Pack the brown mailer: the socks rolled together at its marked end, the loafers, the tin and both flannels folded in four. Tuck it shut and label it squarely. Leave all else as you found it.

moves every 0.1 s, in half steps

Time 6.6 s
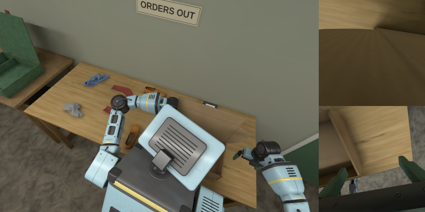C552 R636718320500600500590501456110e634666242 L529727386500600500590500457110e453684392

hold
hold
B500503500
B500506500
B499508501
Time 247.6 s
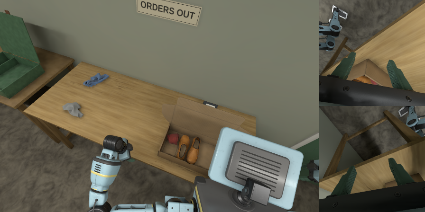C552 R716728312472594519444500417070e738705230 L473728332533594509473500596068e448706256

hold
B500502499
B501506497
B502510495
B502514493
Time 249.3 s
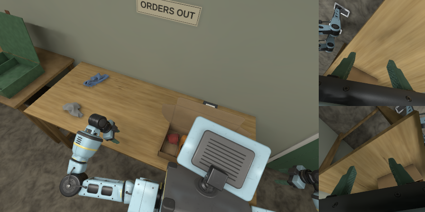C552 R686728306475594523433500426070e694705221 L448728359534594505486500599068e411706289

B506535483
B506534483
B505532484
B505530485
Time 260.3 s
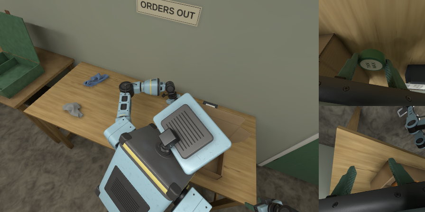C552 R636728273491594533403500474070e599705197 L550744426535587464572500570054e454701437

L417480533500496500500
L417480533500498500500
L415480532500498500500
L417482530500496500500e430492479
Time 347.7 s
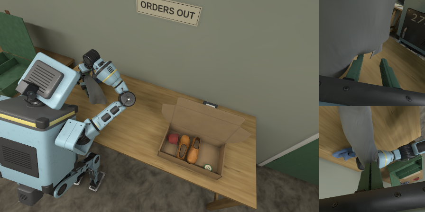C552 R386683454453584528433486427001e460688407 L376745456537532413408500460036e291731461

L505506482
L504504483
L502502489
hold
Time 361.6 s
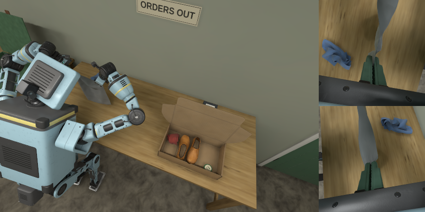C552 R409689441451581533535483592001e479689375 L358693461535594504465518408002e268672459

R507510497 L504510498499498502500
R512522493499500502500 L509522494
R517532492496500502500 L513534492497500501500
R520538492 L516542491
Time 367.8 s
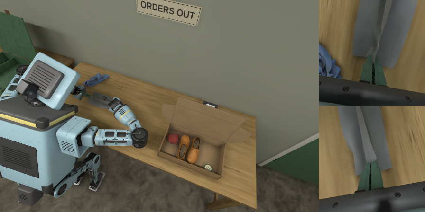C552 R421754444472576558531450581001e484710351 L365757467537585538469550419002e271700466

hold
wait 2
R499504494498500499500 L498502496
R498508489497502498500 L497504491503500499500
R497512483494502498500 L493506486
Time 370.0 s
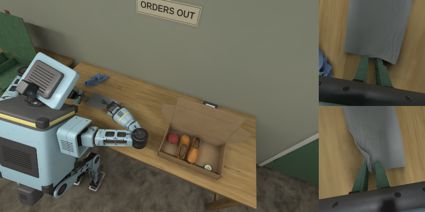C552 R420762437476582552532456584015e484711350 L362762462537583541470553421016e271704466

Le500494500
hold
hold
hold
hold
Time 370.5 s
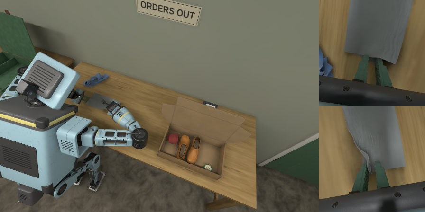C552 R420762437476582552532456584015e484711350 L362762462537583541470553421016e271703466

R504494491 L493496493
R510488482 L483490486
R516480477496502499500 L474480482497500501500
R519472476491502499500 L470474484494500501500
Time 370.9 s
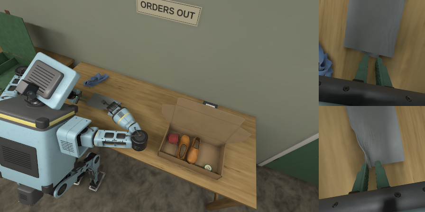C552 R422758433476583550532458585015e484709346 L358759459537584540469552420016e268702465

R517464485486502500500 L474466492489500502500
R517460492480502501500 L479460498484500506500
R515460496480502501500 L483458500483500508500e480462494
R513460495480502501500e500488524 L483456500484500506500e482462495
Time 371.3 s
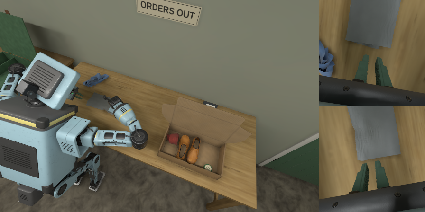C552 R426750431477589538534470589015e484707347 L353750458534589530468541415016e262695464

R513462495480502501500 L484458499484500506500
R511466498483502500500 L486464500487500505500
R508474498486500500500 L490474500489500505500
R507480497490500500500 L493482500493500503500
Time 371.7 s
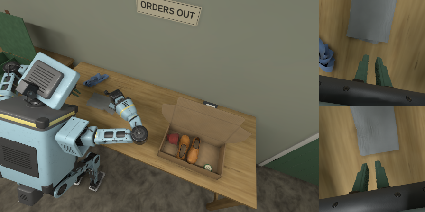C552 R428743431477593527534482592015e484704352 L351743458531593522466532411016e259690462

L496490502
hold
R500500500 L500500500
hold
L501500498499498502520
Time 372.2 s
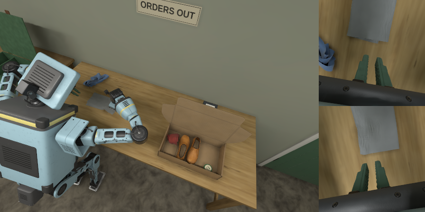C552 R429742431477593527535483592015e484704353 L350742458530593521466531411016e258690462

L503504499497492501500
L506506499494484501500
L507508497493476503500
L509510494492472502500
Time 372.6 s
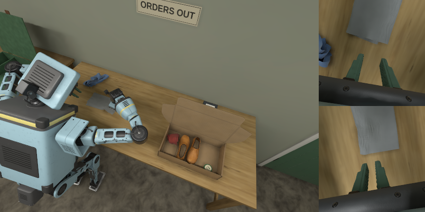C552 R428742431477593527535482592015e484704353 L351743458527594521476528407036e262690463

L511512495491470503500
L511512495491468503500
L511510495491468503500e527494504
L509510494491468503500
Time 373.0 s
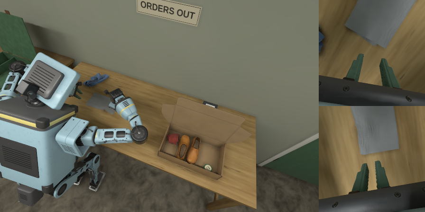C552 R429742431477594527535483592015e484705353 L354746457519596519502519402036e268690464

L509510494491468503500
L511510495491468503500
L511510495491468503500
L510510492491468503500
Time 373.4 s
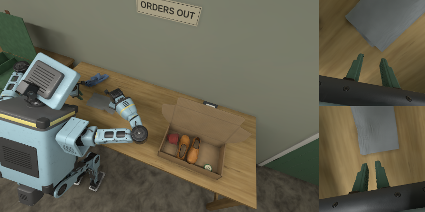C552 R429742431477593527535482592015e484705353 L356748455512598516526512404036e274690465

L510512492491470503500
L512512493491470503500
L511510495492468502500e524500500
L509510494493468503500e522498500
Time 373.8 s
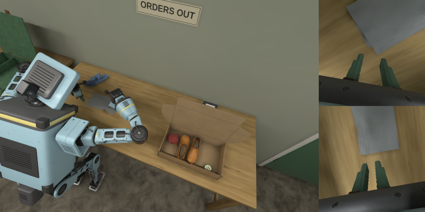C552 R429742431477593527535482592015e484704353 L358750454507599512546507412036e279691465

L510510492491468503500e522502500
L512510493491468503500
L512510493491470503500
L510510492491468503500
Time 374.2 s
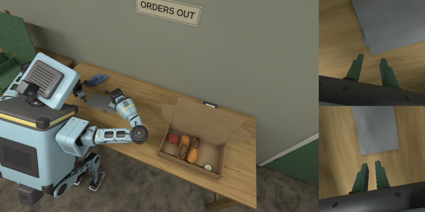C552 R429742431477593527535482592015e484704353 L361753452502600505568503427036e284692465

L512510493491468503500
L512512493492468502500
L511520495494468501500
L508528496497468501500
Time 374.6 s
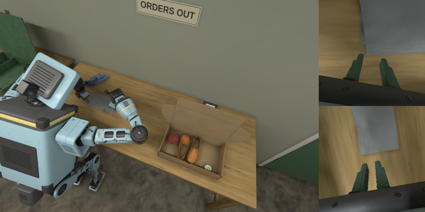C552 R429742431477593527535482592015e484704353 L363757451500600500584500446036e288695465

L507532497500470500500
L507530497500474500500
L504524498500480500500e504508501
L501518498500486500500e503500499
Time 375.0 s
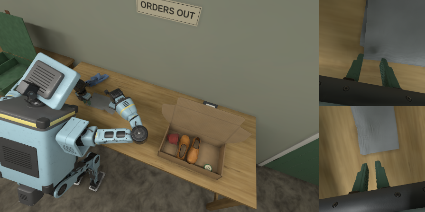C552 R429742431477593527535483592015e484705353 L364763451500600500593500463036e290698465

L501508498500492500500e503502499
Le500502500
L500502500
hold
hold
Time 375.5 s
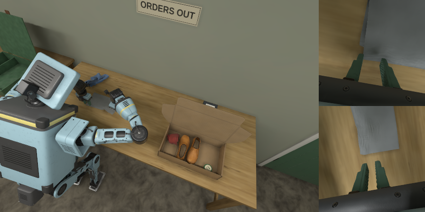C552 R429742431477593527535482592015e484704353 L364763450500600500594500465036e290698465

L500506500
L502510501
L502514501
L500512500
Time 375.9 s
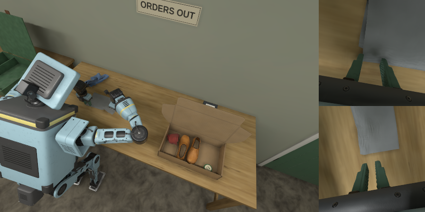C552 R429742431477593527535482592015e484704353 L365765451500600500594500465036e290700465

L500508500
hold
hold
L500502500500500500490
L500502500500500500490
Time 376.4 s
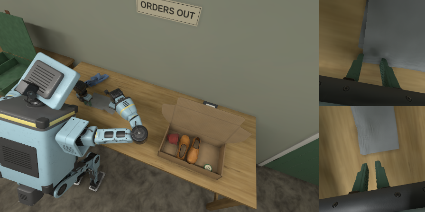C552 R429742431477593527535482592015e484704353 L365766451500600500594500465032e290700465

L500502500500500500490
L500502500500500500490
L499502502500500500490
L499502502500500500492
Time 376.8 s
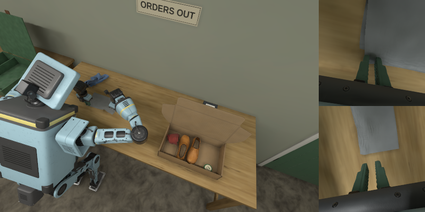C552 R429742431477593527535482592015e484704353 L365766451500600500594500465013e290700465

L500502500500500500493
hold
L500504500500500500495
hold
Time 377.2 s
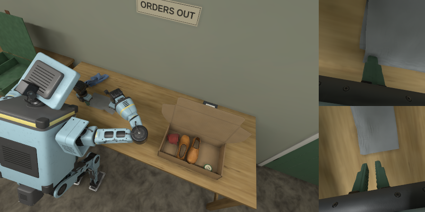C552 R429742431477593527535482592015e484704353 L365766451500600500594500465000e290700465

hold
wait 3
L500502500500500500536
hold
hold
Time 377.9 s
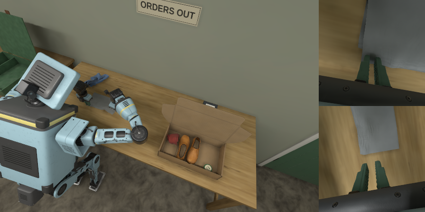C552 R429742431477593527535482592015e484704353 L365766451500600501594500465011e290700465

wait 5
L500504500
L500506500
L500508500
L501510498
hold
hold
L500510500497500501490
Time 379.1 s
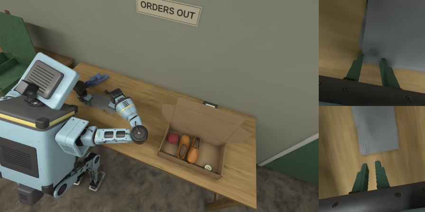C552 R428742430477593527535482592015e484704353 L365766451500600501594500465036e290700465

L500510500497500501490
L500510500500500500490
hold
hold
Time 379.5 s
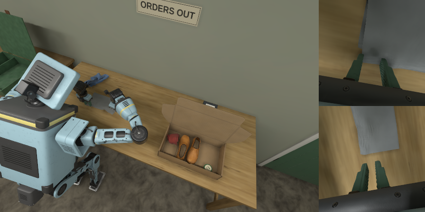C552 R428742430477593527535482592015e484704353 L365766451500600501594500465031e290700465

L500510500497500501490
L500510500497500501490
L500510500500500500490
L500510500500500500491
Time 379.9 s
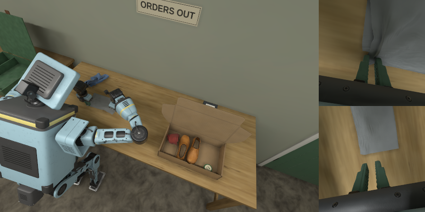C552 R428742430477593527535482592015e484704353 L365766451500600501594500465013e290700465

L498510499499500502493
hold
hold
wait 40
L500500500
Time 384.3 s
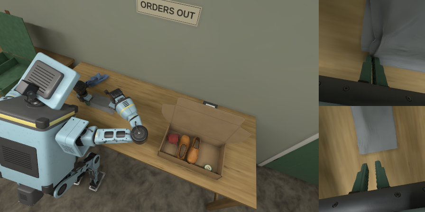C552 R429742430477593527535482592015e484704353 L365766451500600501594500465005e290700465

L502488501
L507474507498500499495
L511462512
L514460515e509476497
